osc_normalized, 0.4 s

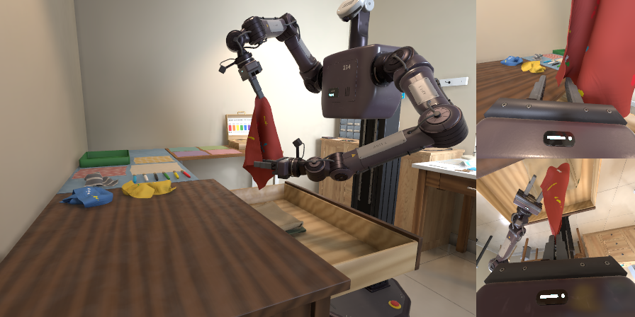R 481 -41 514, -45 9 -89, -18 -98 -1, 2. L 502 5 263, 59 -81 0, -81 -59 0, 38. Base. Camera 957 872 451, -38 -91 -17, -92 39 0

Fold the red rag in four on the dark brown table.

[0.000, 0.000, 0.000, 0.000, 0.000, 0.000, 1.00, 0.008, -0.009, 0.002, 0.000, 0.000, 0.000, 0.30, 0.000, 0.000, 0.000]
